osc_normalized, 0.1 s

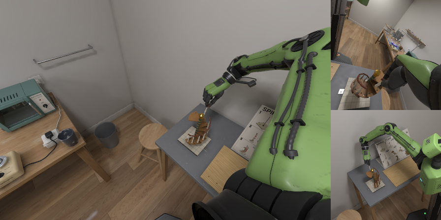R 440 -455 278, 6 11 -99, 15 98 12, 0, tips 16 39 124, 17 55 126, 7 45 65, -10 42 58. Base. Head -29 46. Camera 121 -37 734, 61 -33 -72, -48 -88 0

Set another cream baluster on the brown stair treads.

[-0.030, -0.036, -0.043, 0.002, 0.007, -0.015, 1.00, -0.007, 0.002, -0.002, 0.000, 0.000, 0.000, 0.000, 0.000, 0.000, 0.000, 0.000, 0.000, 0.000, 0.000, 0.000, 0.000, 0.000]
